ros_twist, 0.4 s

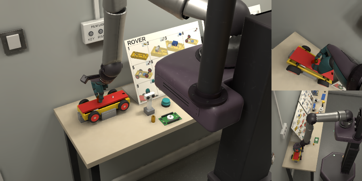R 539 180 90, 0 0 -100, 100 0 0, 10, tips 16 28 124, 15 62 125, 6 45 70, -10 42 62, -21 40 57. Base. Camera -474 590 884, 71 -41 -57, -51 -86 -1

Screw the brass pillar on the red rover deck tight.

twist: {linear: {x: 0.000, y: 0.000, z: 0.000}, angular: {x: 0.00, y: 0.00, z: 0.00}}
gripper: {position: 0.004}
thumb: {thumb_x: -0.040, thumb_y: 0.019, thumb_z: 0.002}
index: {index_x: 0.034, index_y: -0.017, index_z: 0.001}
middle: {middle_x: 0.000, middle_y: 0.000, middle_z: 0.000}
ring: {ring_x: 0.000, ring_y: 0.000, ring_z: 0.000}
little: {little_x: 0.000, little_y: 0.000, little_z: 0.000}
cmd_vel: {linear: {x: 0.000, y: 0.000}, angular: {z: 0.000}}
